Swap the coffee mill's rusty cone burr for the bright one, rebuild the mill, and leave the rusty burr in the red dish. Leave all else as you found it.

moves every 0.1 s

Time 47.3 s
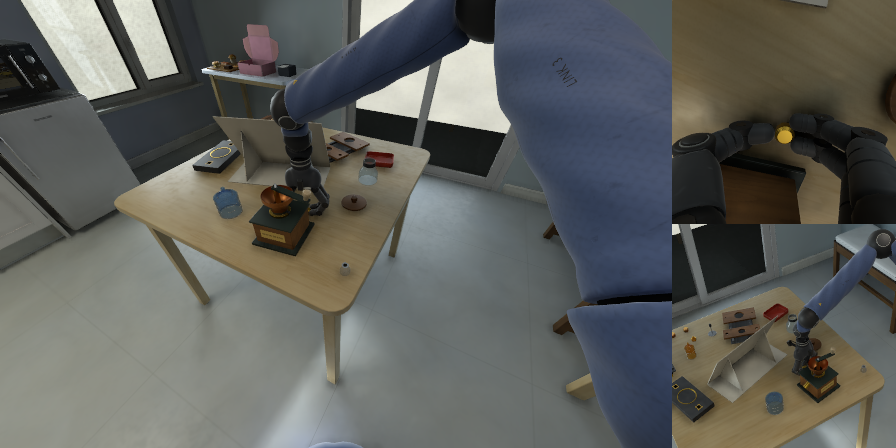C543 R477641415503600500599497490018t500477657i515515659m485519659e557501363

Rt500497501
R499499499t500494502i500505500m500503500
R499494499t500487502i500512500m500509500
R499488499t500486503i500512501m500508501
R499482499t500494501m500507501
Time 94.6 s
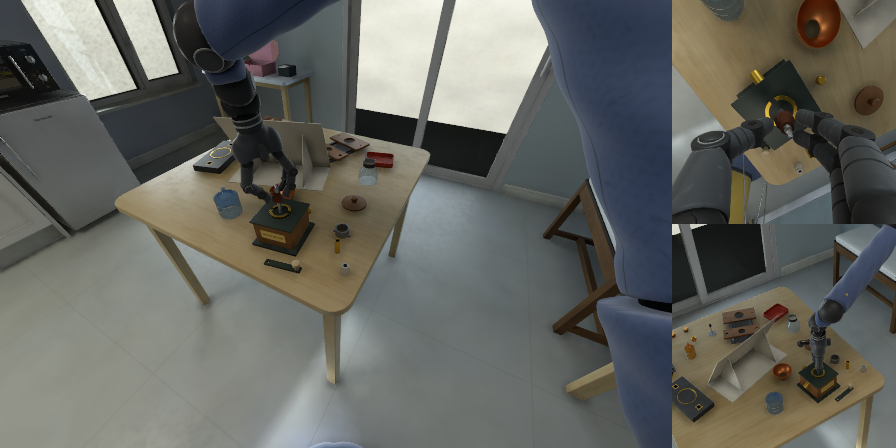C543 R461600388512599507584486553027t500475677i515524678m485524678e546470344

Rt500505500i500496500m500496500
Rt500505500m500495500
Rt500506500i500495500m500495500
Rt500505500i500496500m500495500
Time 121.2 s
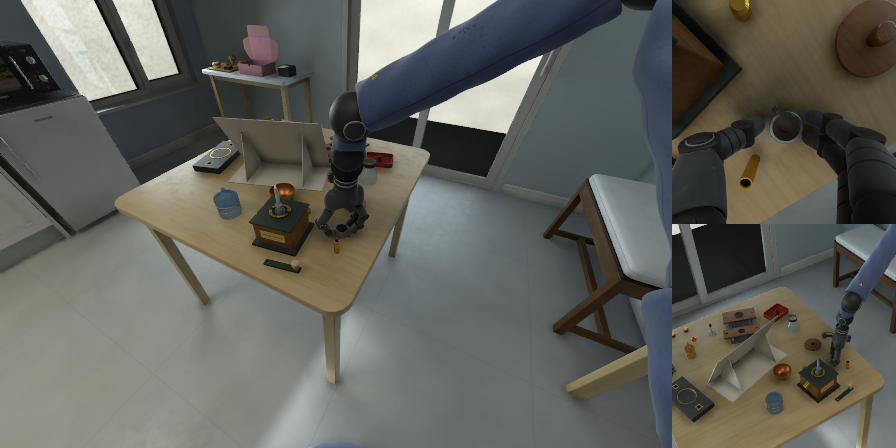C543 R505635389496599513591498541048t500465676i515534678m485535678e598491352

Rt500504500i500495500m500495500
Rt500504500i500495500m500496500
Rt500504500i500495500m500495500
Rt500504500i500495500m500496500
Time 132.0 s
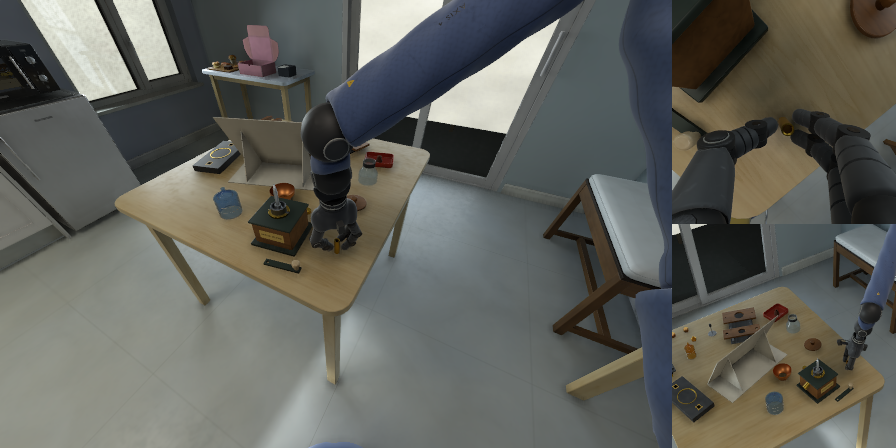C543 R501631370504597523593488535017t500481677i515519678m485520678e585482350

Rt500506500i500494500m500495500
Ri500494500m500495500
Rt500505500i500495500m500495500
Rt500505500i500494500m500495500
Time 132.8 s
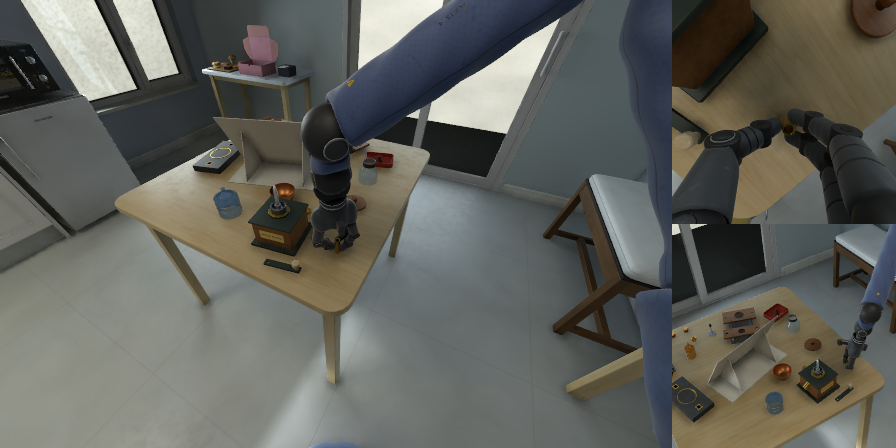C543 R501631370504597523593488535004t500486677i515513678m485512679e585482350

R499497499
R499489499t500508497i500493498m500495498e502493495
R499481499e504487491
R499478499
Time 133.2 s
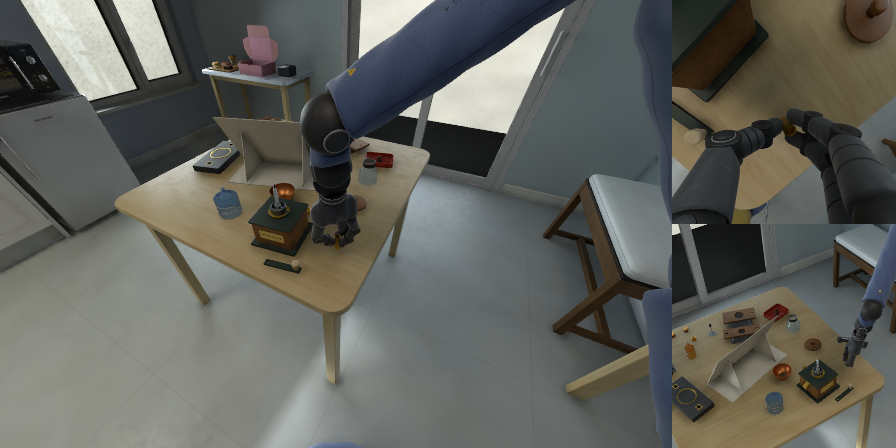C543 R501626370503597524593488535002t500488677i515512678m485512678e586479348

R499482499
R500489500t500509496i500493497
Rt500510496i500492497m500494497
R499499499m500493497
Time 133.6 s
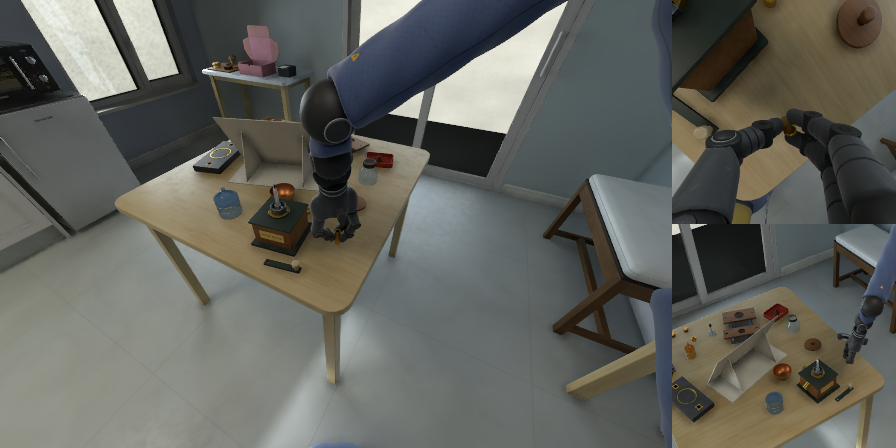C543 R501623370503597523593488535001t500488677i515512678m485512678e587476346

Rt500510496
R498498499
R494492501501499500500
R488486504
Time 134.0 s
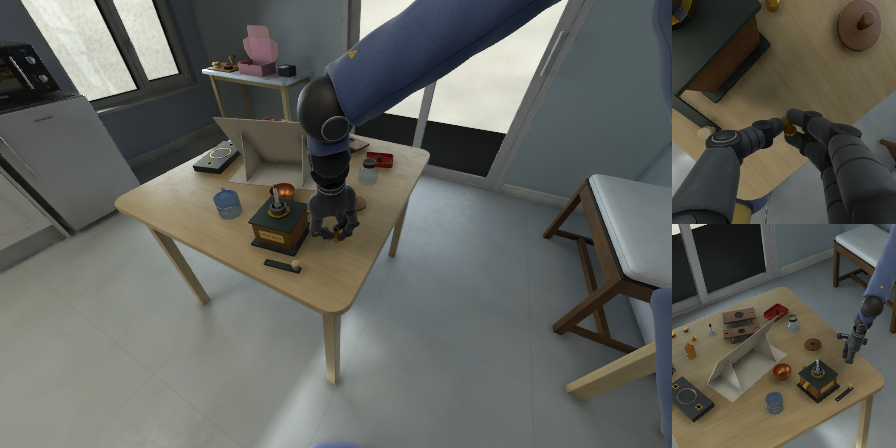C543 R500622371503597524593488536001t500488677i515512678m485512678e587476345

R480478507500498499500
R474472509500497499500
R470467511501496499500e481484491
R467465512501496500500e480483490
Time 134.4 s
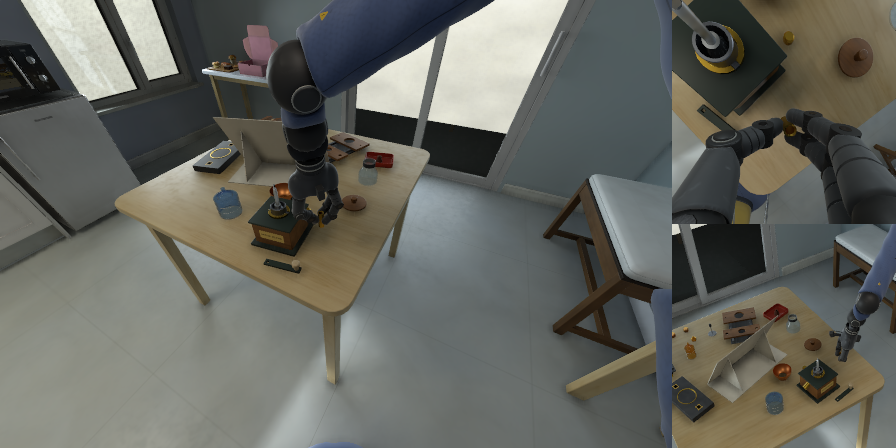C543 R488608376503597525591487540001t500488677i515512678m485512678e580470342

R466463512501496500500
R467463512501496500500
R467464513501497499500
R467464513501497499500
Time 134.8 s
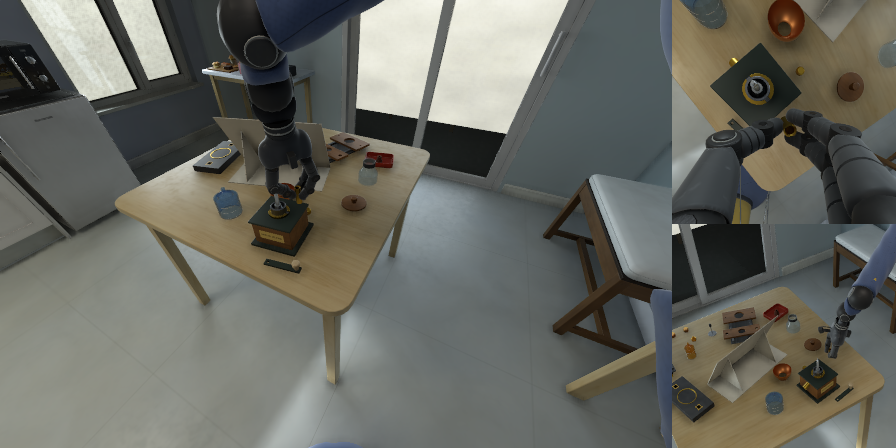C543 R474593382503597525588486544001t500488677i515512678m485512678e570463338

R467464512501496500500
R469466512501496500500e478489490
R473475510501497500500e478492493
R480487507501498500500
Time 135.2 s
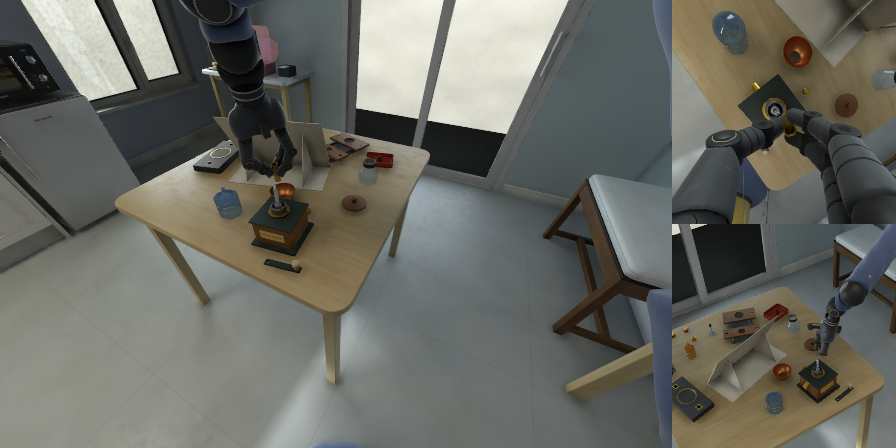C543 R463581386502597526586485548001t500488677i515512678m485512678e560458334

R489498504500498500500
R495506501
R498505499
R499501498501500500500
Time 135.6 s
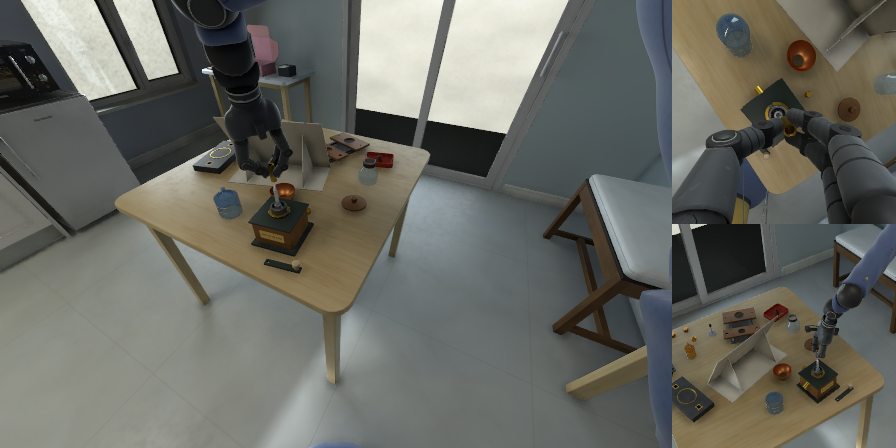C543 R460583387501597526585485550001t500488677i515512678m485512678e558459335

R499499498t500507497i500494497m500495498
hold
R499500499
R499504500498499500500i500494498
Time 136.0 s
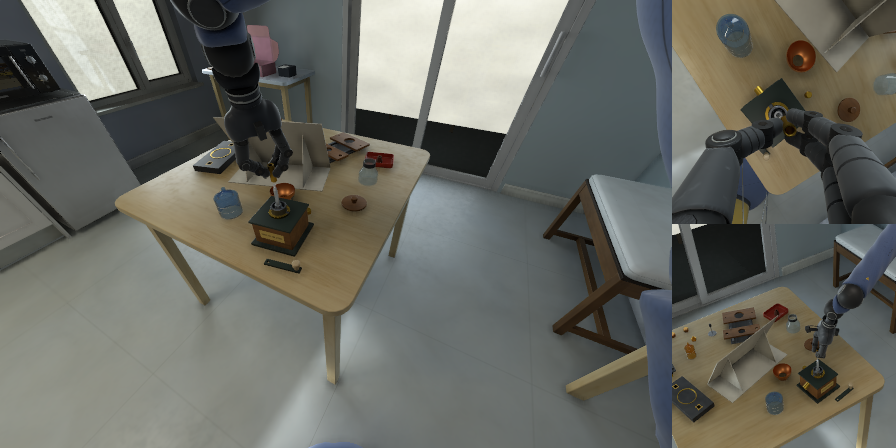C543 R460583387501597526585485550001t500488677i515512678m485512678e558459335

R499509500496499500500
R499513500
R498516499
R499517498
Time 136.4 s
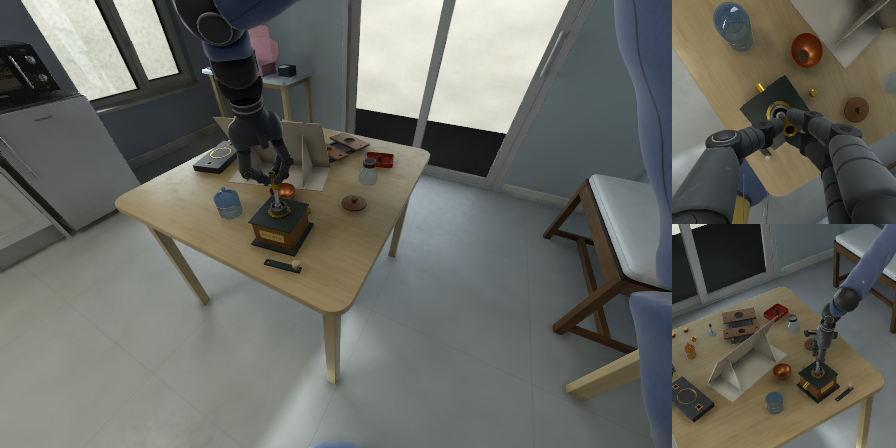C543 R460590387501597523585487551001t500488677i515512678m485512678e557463338

R499517499
R500516500
R500516499
R499515498
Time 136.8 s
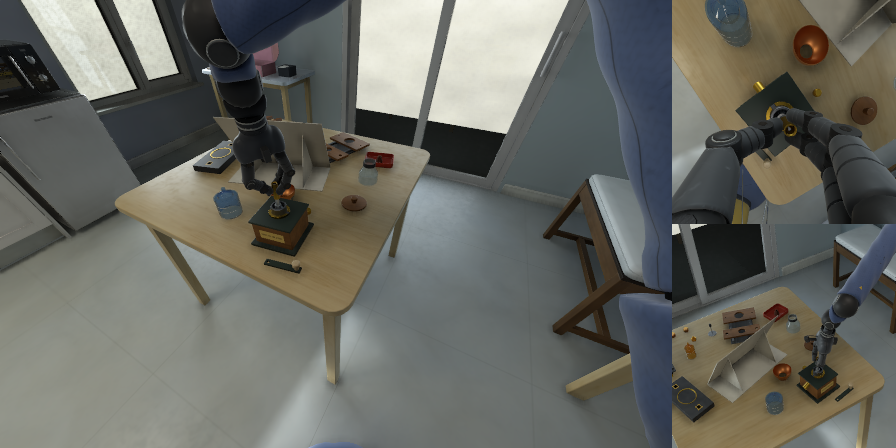C543 R460597387501597523585487551001t500488677i515512678m485512678e556467342

R499513499
R499510499e499506504
R499507499e499504503
R499503499e500503503
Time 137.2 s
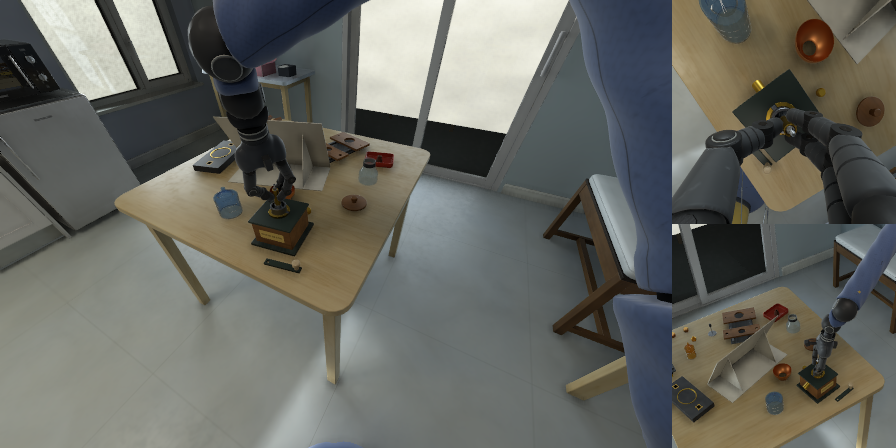C543 R460602387501597523585487551001t500488677i515512678m485512678e555469343

Re501502502
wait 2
Rt500504499i500497499m500498499
R499499499500500500500t500499500i500499500m500499500
Rt500498500i500502500m500501500
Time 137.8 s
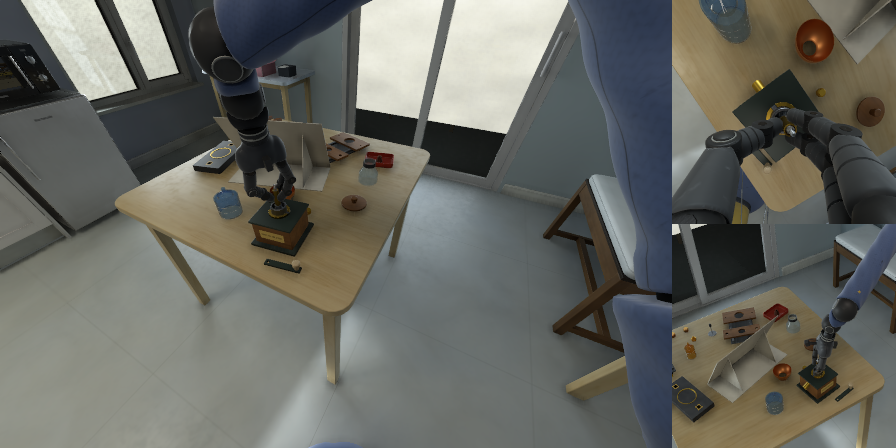C543 R460602387501597523585487551003t500488677i515513679m485512678e555469344

Rt500497500i500503500m500503500
Rt500497500i500504500m500504500
Ri500503500
hold
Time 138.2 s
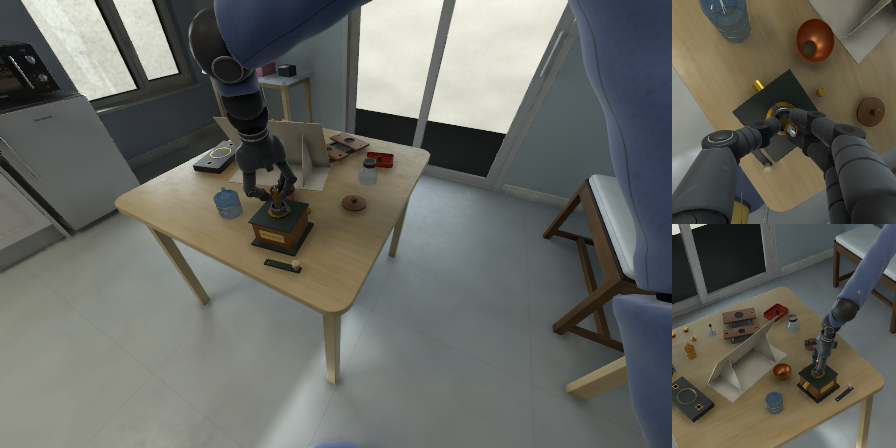C543 R460602387501597523585487551009t500484677i515516679m485516678e555469344

hold
R500494499t500492500i500507500m500508500
R500486499t500488500i500510500m500510500
R498483504501501501500t500493500i500506500m500506500
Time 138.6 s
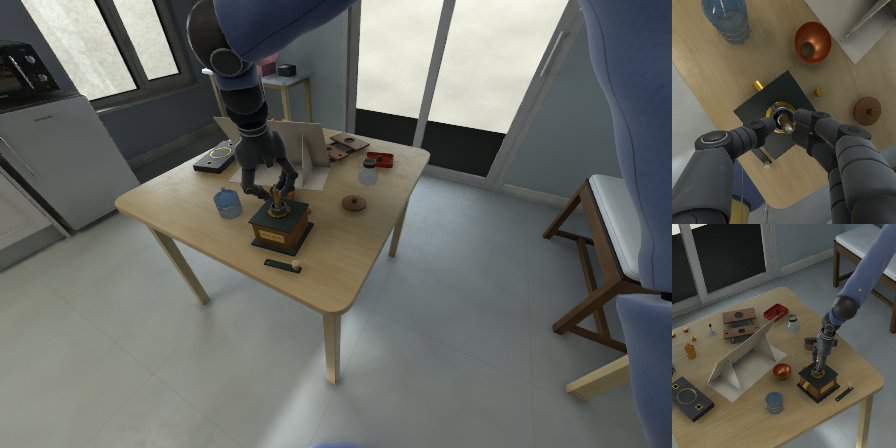C543 R460598387501597523585487551025t500476677i515523679m485523678e556468343

R497489513502504502500t500489500i500511500m500510500
R496502524504507504500t500484500i500516500m500516500
R495516535507509505500t500477500i500524500m500523500
R494524541508510506500t500473500i500527500m500527500e495523517
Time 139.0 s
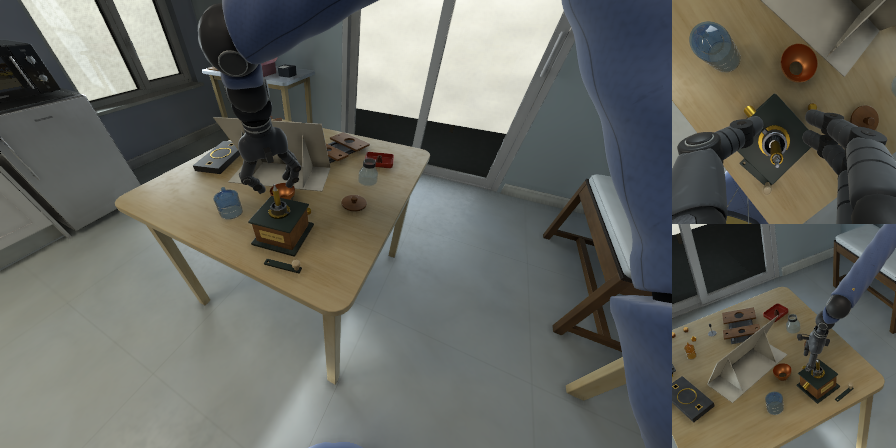C543 R458601400498595530591490540062t500457677i515542679m485541678e556471345

R494526542508511507500t500474499i500526499m500526499e495525518
R494525541509511507500e495527518
R495525542510511507500e494528518
R495524539509510507500m500504500
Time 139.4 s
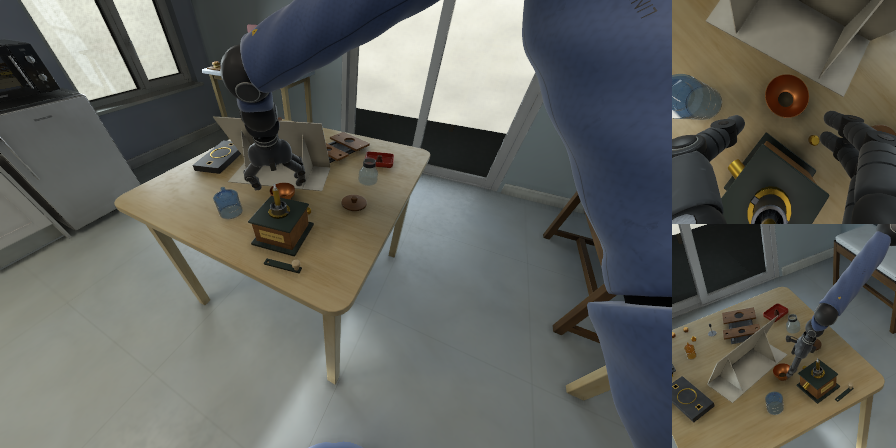C543 R456612419494591541597495524104t500436676i515563678m485562677e554482352

R495522535508509506500t500499500
R496518528506508504500
R496512519505505503500
R498506510504503502500t500498500i500502500m500502500
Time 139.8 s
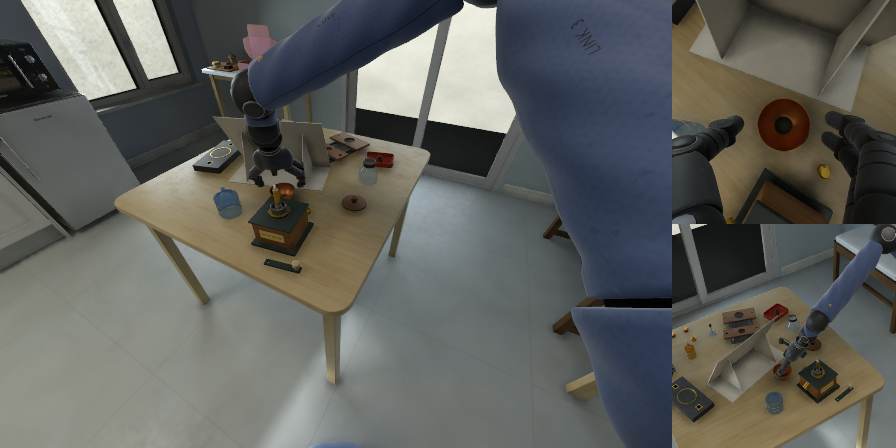C543 R455620430494587548599499514106t500435676i515563678m485564678e551490357

R500501504
Ri500502500
hold
hold
hold
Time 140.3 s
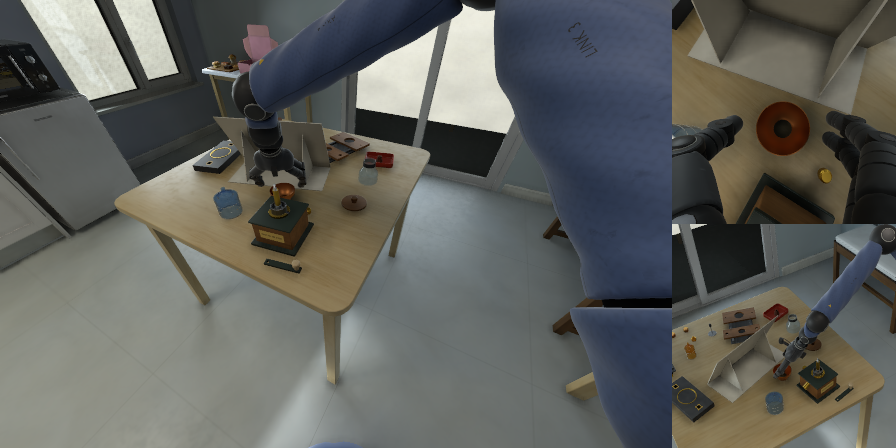C543 R455620431494587550599500514109t500433676i515565678m485565678e551491358

R499506499t500503500i500499500m500498500
R499513500t500506500i500496500m500496500
R499518500t500502500i500499500m500499500
R499519499t500504500i500497500m500497500
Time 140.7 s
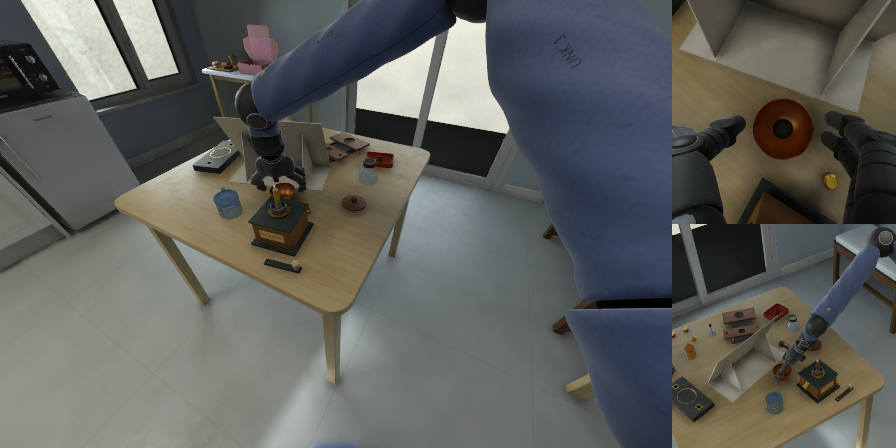C543 R455626431494587549599500514103t500437676i515563678m485563678e550494359

R499516499t500501500i500498500
R499511499t500500501m500497500
R499506499t500503500i500495500m500495500e498505502
Rt500499500i500498500m500498500e499502501
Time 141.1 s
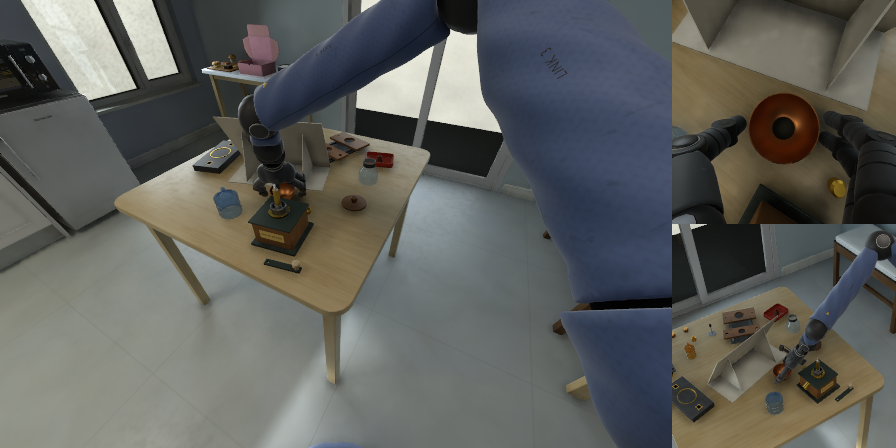C543 R455631431493587550599500514098t500439677i515560678m485559678e549498361

Rt500500499i500500501m500501500
Rt500502500i500496500m500496500
Rt500504500i500495500m500494500
Rt500505500i500496500m500494500
Ri500495500m500495500
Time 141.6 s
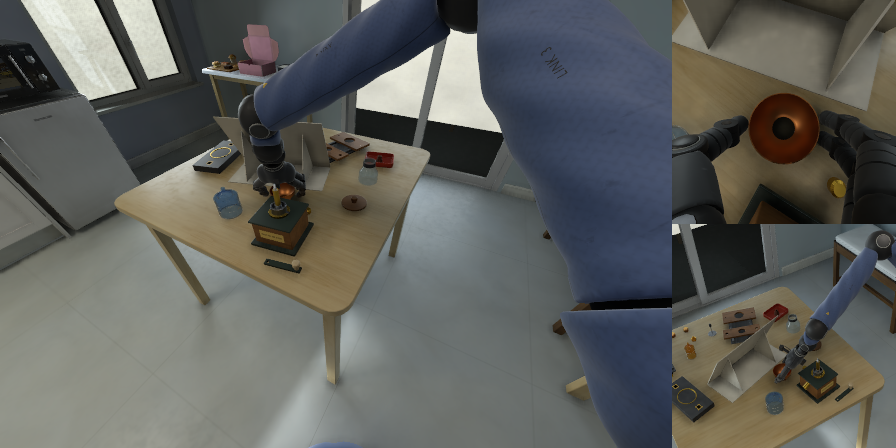C543 R455631431493587550599500514091t500442677i515556678m485554678e549498361

R499499499500500500500t500503500i500495500m500495500
Ri500495500m500495500
Rt500504500i500495500m500495500
Rt500505500i500501500m500495500
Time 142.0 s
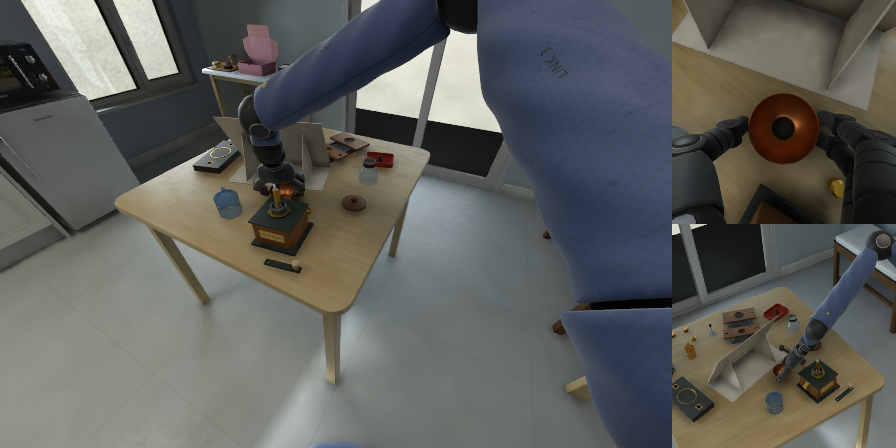C543 R455631431493587550599500514084t500444676i515552678m485550678e549498361

Rt500501500i500501500m500495500
Rt500499500m500495500
Rt500502500i500497500m500499500
Rt500507500i500495500m500497500
Rt500510500i500493500m500496500
Rm500495500
R499497499t500509499i500493499m500494499
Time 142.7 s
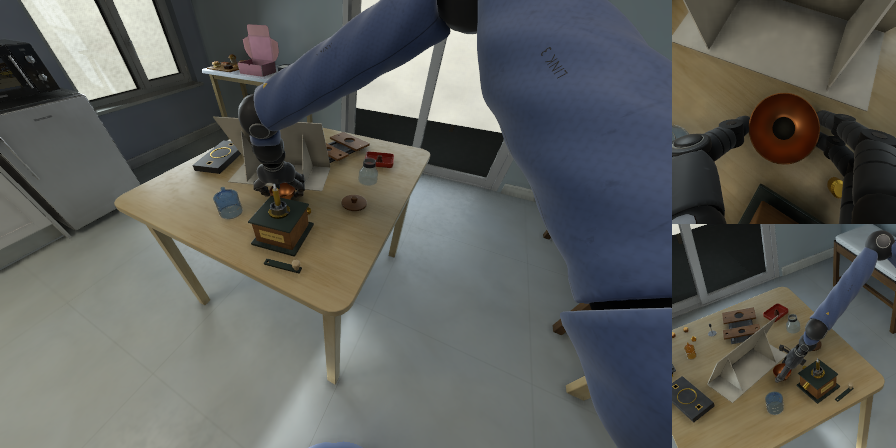C543 R454631431493587550599500514080t500447677i515551678m485547678e549498361

R499489499i500492499m500493499
R499480499
R500478499
R500480499
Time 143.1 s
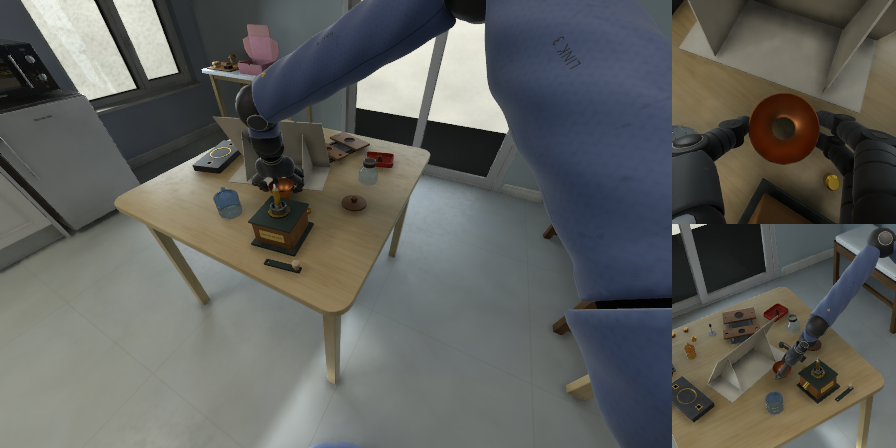C543 R455625431493587550599500514079t500447676i515551678m485546678e550494359

R499487499
hold
hold
hold
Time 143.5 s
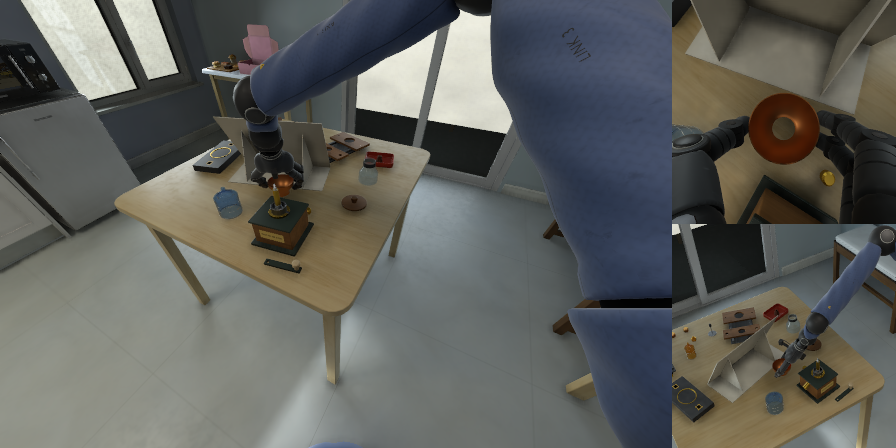C543 R454622431493587550599500514079t500447676i515551678m485546678e550493358

R500490498500499500500
R500481495500498500500
R502473488500496500500
R503470479500494500500e516479489
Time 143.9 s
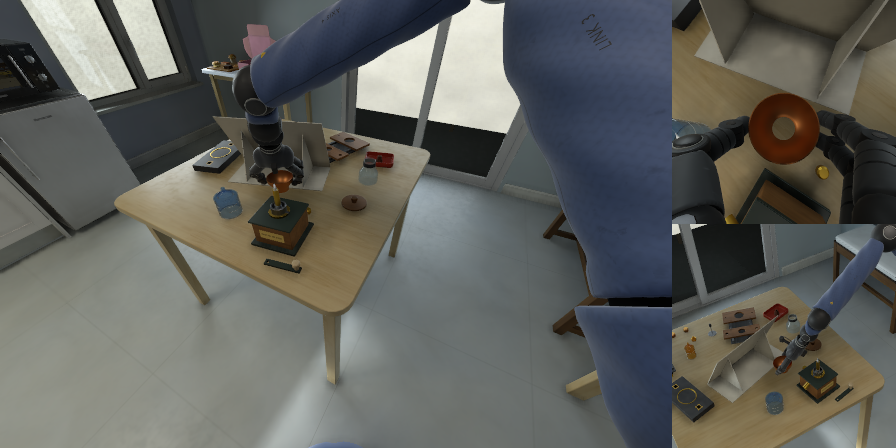C543 R455617429492587549599500516079t500447676i515551678m485546678e554488356

R504466471500493500500e520475486
R504464467500492500500e523474484
R505464466499491500500
R505464466499491500500
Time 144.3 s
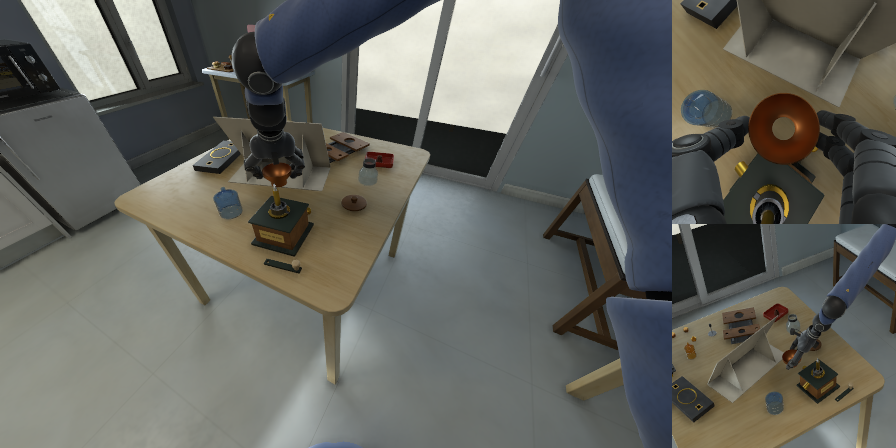C543 R457601416485586548596500529079t500447676i515551678m485546678e564476349

R505464465500492500500
R504465465500492499500
R504464465499491499500e523478480
R505465466499491500500e524480480
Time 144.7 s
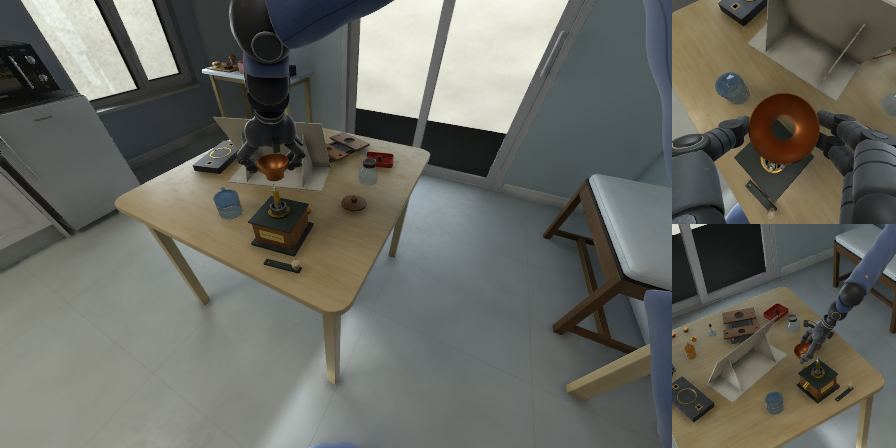C543 R459588403480586547592500539079t500447676i515551678m485546678e574466340

R505470468499492500500
R504478471499492500500
R502493479499493500500
R501506488499495500500
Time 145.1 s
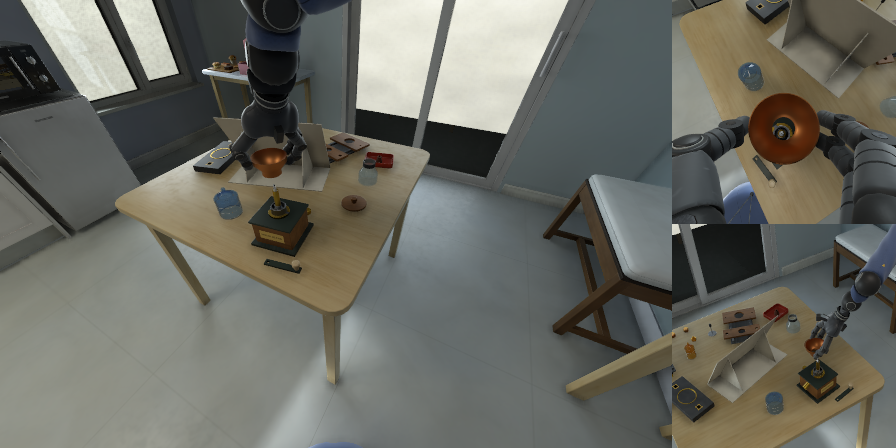C543 R461577390475586544587500550079t500447676i515551678m485546678e583461334

R499513494
R499512497500498500500
R499506498
hold
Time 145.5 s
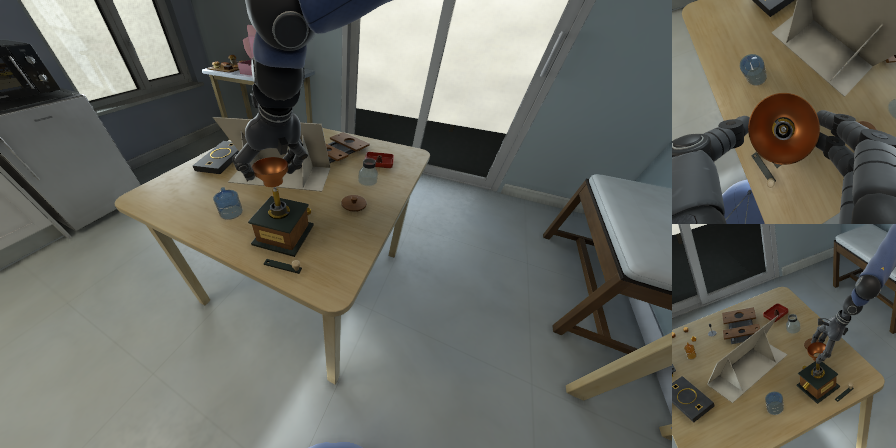C543 R461582388473587542584501554079t500447676i515551678m485546678e584464336

hold
R499508499
R499518500e495509508
R499529500
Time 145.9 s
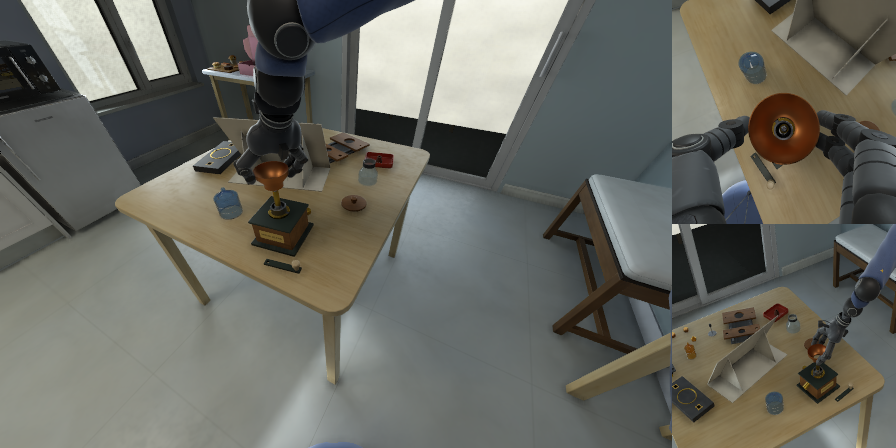C543 R461586388473587542584501554079t500447676i515551678m485546678e582465338

R499533498
R500530498
R500523499
R500515499
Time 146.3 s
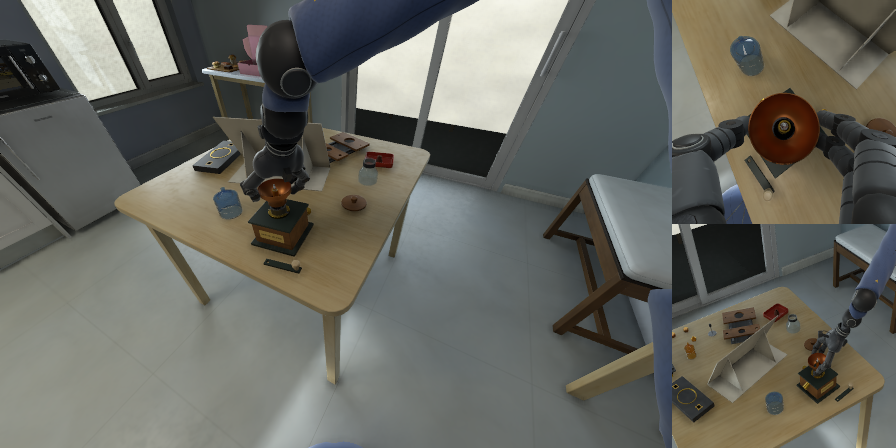C543 R461598388473587542584501554079t500447676i515551678m485546678e580472344

R499510498e495505504
R499507499e495504503
R499506499
R500504499
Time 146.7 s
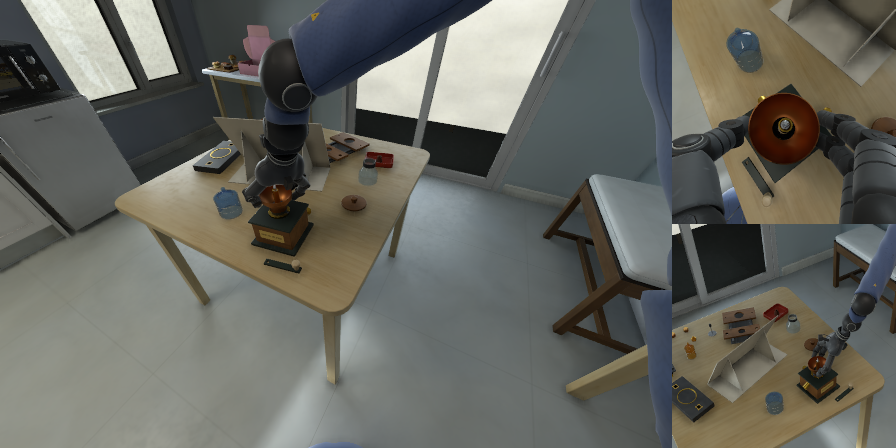C543 R461604388473587542584501554079t500447676i515551678m485546678e579474346

hold
R499499499
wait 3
Rt500505500i500497500m500497500
Rt500501500i500500501m500499500
Rt500498500i500501500m500502500
Rt500497500i500503500m500503500
R499500499t500497500i500503500m500503500
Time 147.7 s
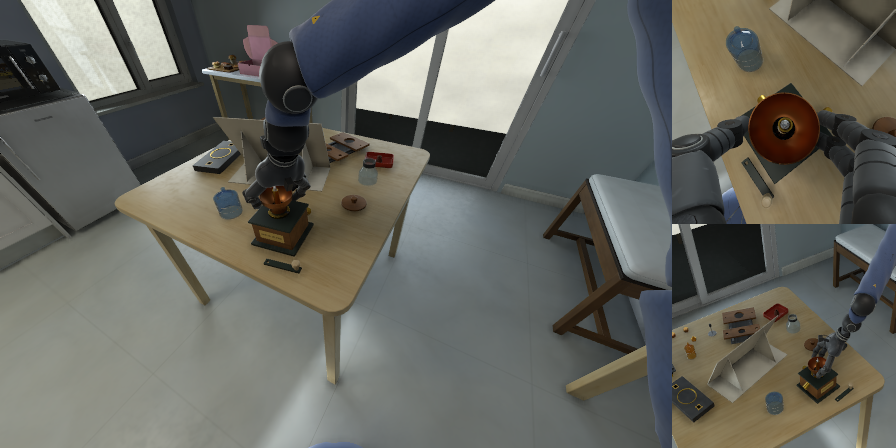C543 R461604388473586542584501554082t500445676i515552678m485547678e578474346

Rm500503500
Rt500499500i500501500m500506500
Rt500501500
R499494499t500493500i500507500m500511500
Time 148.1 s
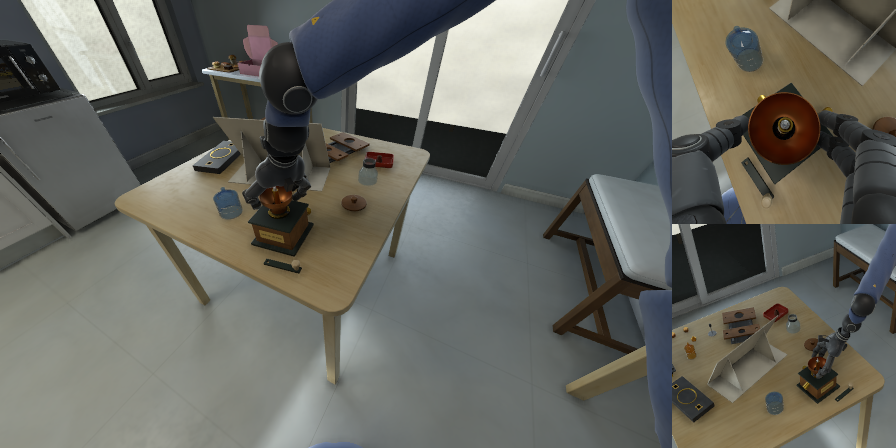C543 R461605388473587542584501554088t500443676i515555678m485553678e578474346

R499486499t500490500i500511500m500513500
R500477499t500509500i500491500m500490500
R500470498t500514500i500489500m500488500
R503477488500501499500t500514500i500489500m500488500
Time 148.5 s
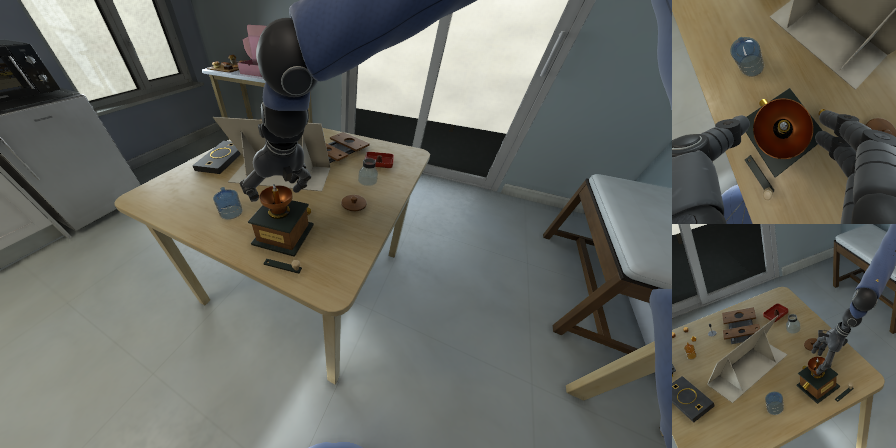C543 R462596387473586542584501554083t500447677i515553678m485551678e581470342

R509495472500502499500t500511500i500489500m500489500e504490491
R514510460500502500500t500511500i500488500m500488500e503494494
R516516457500502500500t500511500i500488500m500488500e503496496
R516518457500502500500t500501500i500499500m500499500e499498499
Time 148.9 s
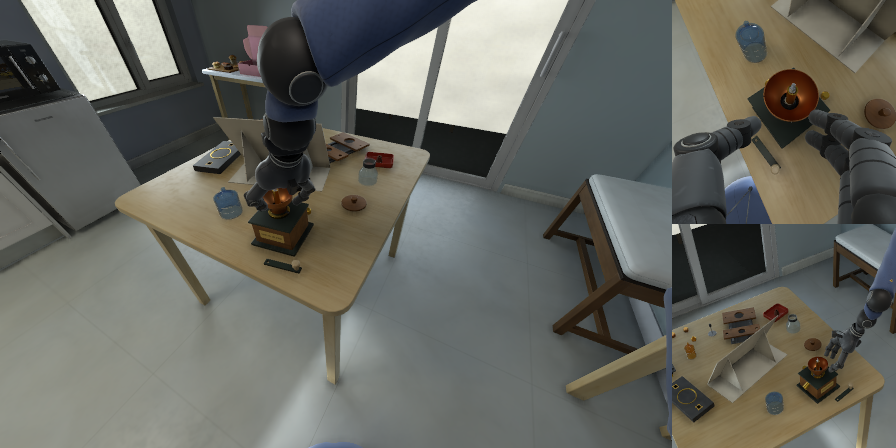C543 R467598373474586543586500551057t500460677i515540678m485539678e582466339

R515521458500502499500t500504499i500497499m500497499e494501502
R513526463499502499500t500504500i500496500m500496500e489505506
R511533469499502499500t500503500i500497500m500498500e485511512
R507534478t500505499i500496499m500496499e482515516
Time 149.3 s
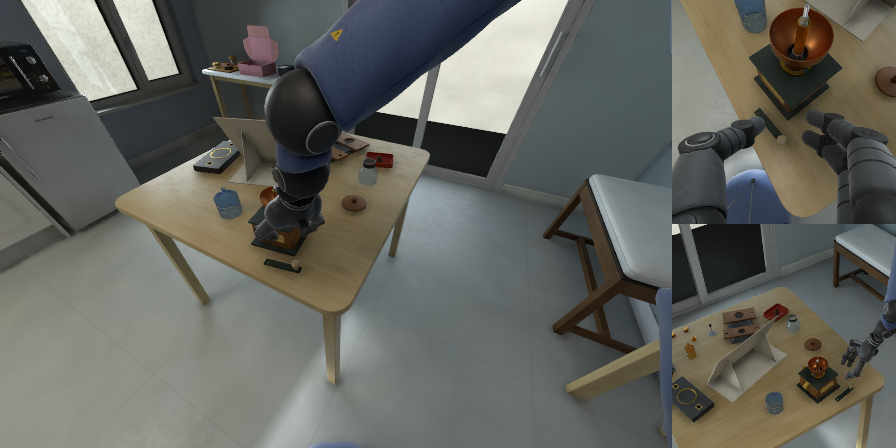C543 R473610357476586544587500549050t500464677i515537678m485536678e577467341

R504533487500501500500t500501500i500497500m500498500e483518517
R502527492t500503500
R501520496t500500501
R500511498t500502500i500499500m500499500
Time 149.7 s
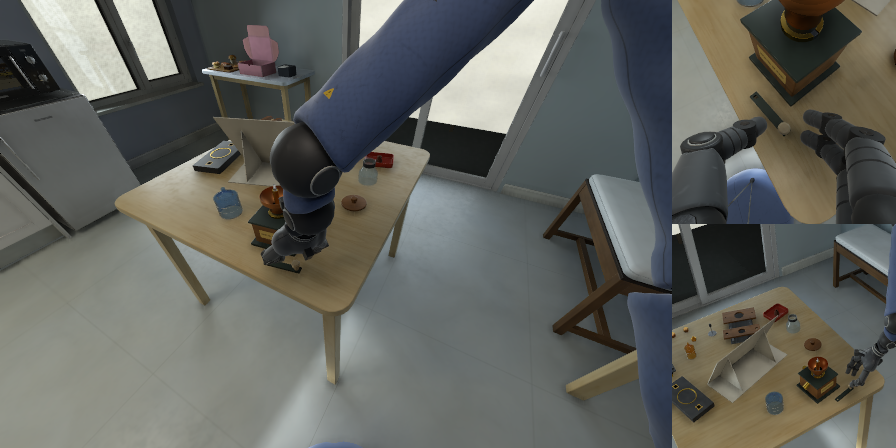C543 R475622353476586544588500548046t500466676i515534678m485534678e570474347

R499504499t500499500
hold
R499499499
hold
R499502499t500505500i500495500m500496500
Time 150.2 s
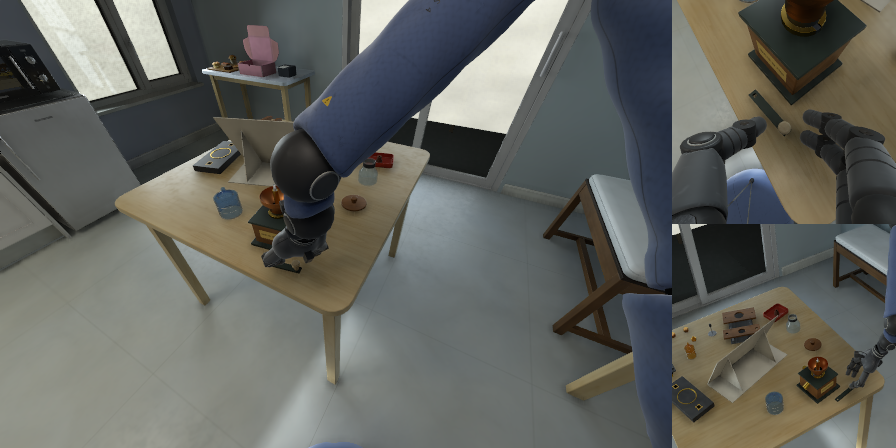C543 R475623353476586544588500548046t500465677i515534678m485533678e569475348

R499508499
R499514499t500505500i500495500m500496500
R499518499t500501500i500499500m500500501
R499518499t500506498i500495499m500496499e493515510
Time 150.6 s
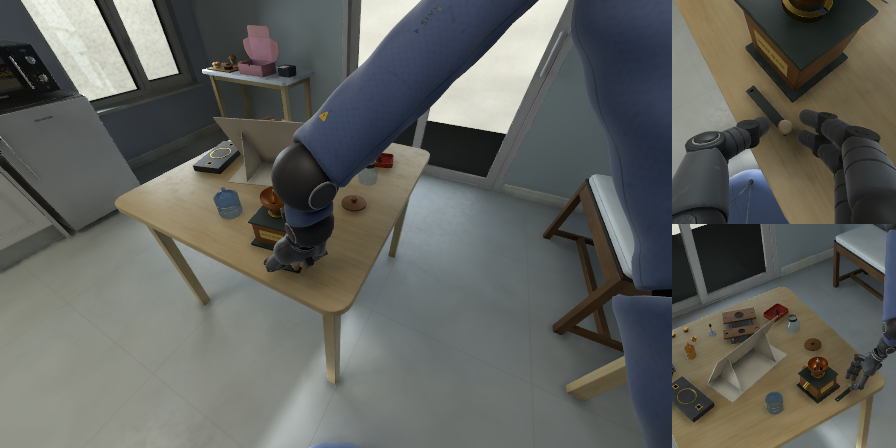C543 R475629353476587544588500548037t500470676i515529678m485530678e567480352

R499513499t500501500i500498500m500497500
R499508499t500506499i500495499m500495499
Rt500499501i500500501m500499500
hold
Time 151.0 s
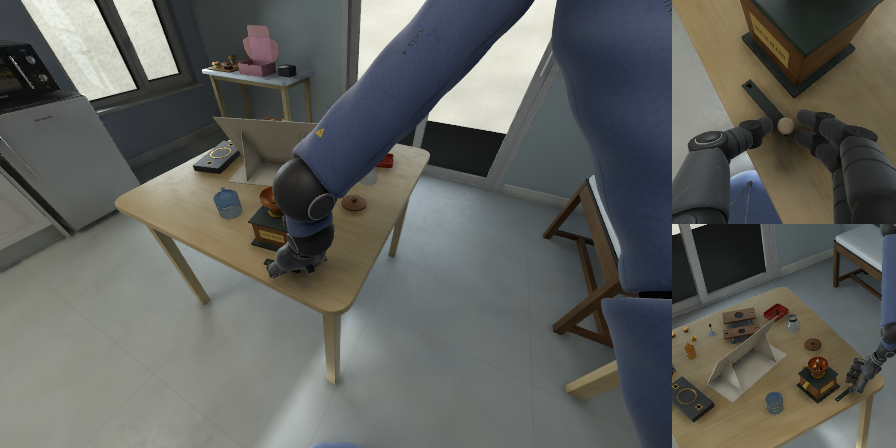C543 R475634353476587544588500548029t500474676i515525677m485526677e565483353

Rt500502501i500497501m500497501
Rt500504501i500495500
Rt500505500i500494499m500496500
Rt500505500i500494500m500495500
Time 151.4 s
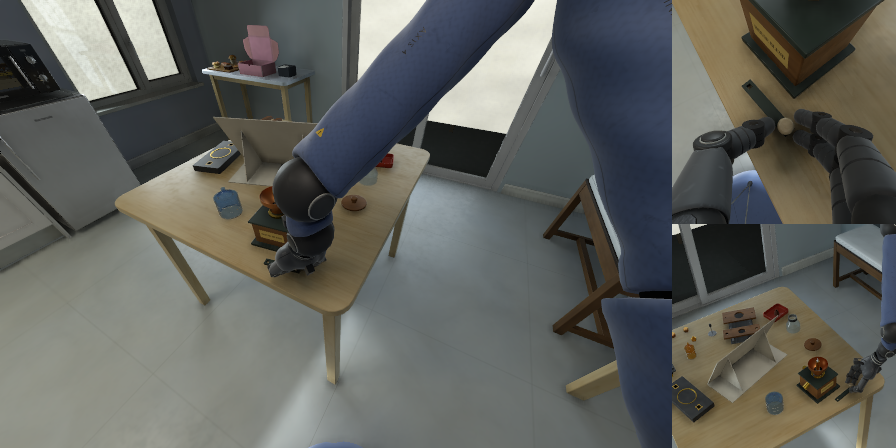C543 R475633353476586544588500548024t500477677i515522678m485524678e565483353

Rt500506500i500495500m500495500
Ri500495500m500495500
Rt500505500i500495500m500495500
Rt500501500i500499500m500495500
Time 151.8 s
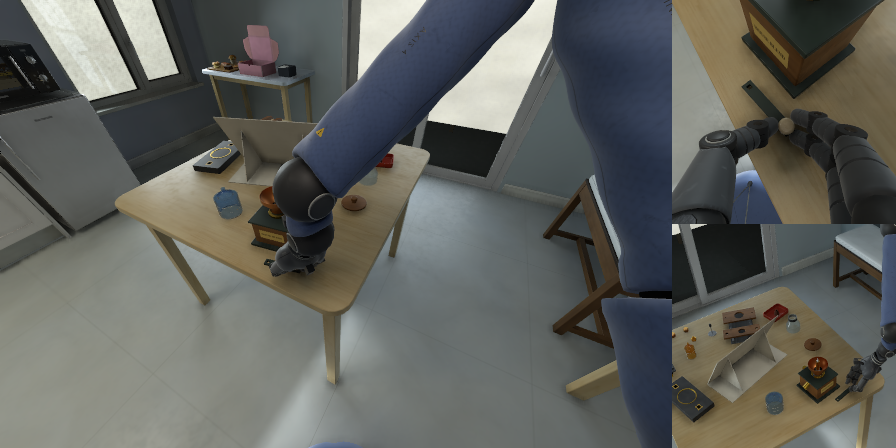C543 R475633353476586544588500548013t500482677i515518679m485518678e565483353

Rm500495500
Rm500494499
Rm500494499
Rt500502499i500499499m500498499
Rt500512495i500491497m500492497
Rt500522490i500484494m500485494
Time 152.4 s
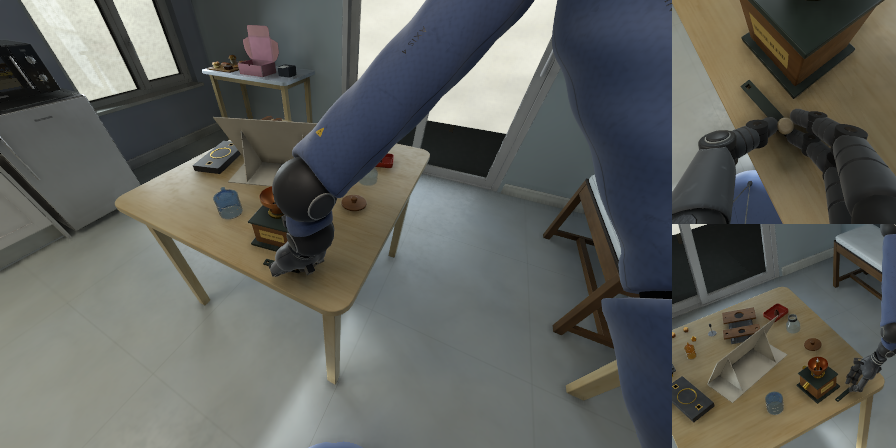C543 R475633353476587544588500548012t500481677i515517678m485515678e565483353

R499498499t500528486i500479491m500479490
R499490499
R499481499m500480491
R499478499i500479491
